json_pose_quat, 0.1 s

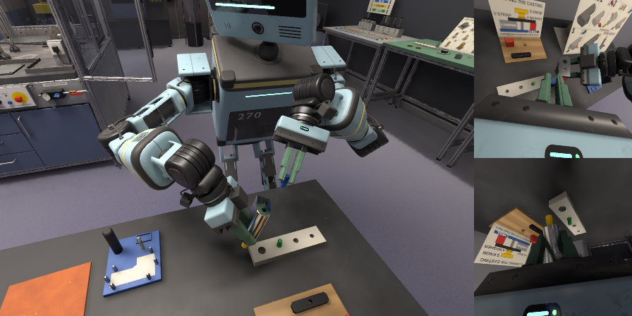R 613 -185 123, 27 51 -82, -94 30 -12, 31. L 562 -92 225, 61 -47 -64, -43 -87 23, 10. Base. Camera 895 -279 564, -77 17 -62, 22 98 0
{"right": {"position": [0.613, -0.185, 0.123], "rotation": [0.272, -0.576, 0.760, 0.126], "gripper": 0.031}, "left": {"position": [0.562, -0.092, 0.225], "rotation": [0.198, 0.891, -0.159, 0.377], "gripper": 0.010}, "base": [0.000, 0.000, 0.000]}

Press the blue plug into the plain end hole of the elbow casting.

{"right": {"position": [0.613, -0.185, 0.124], "rotation": [0.273, -0.575, 0.760, 0.127], "gripper": 0.000}, "left": {"position": [0.564, -0.118, 0.237], "rotation": [0.206, 0.892, -0.121, 0.383], "gripper": 0.000}}
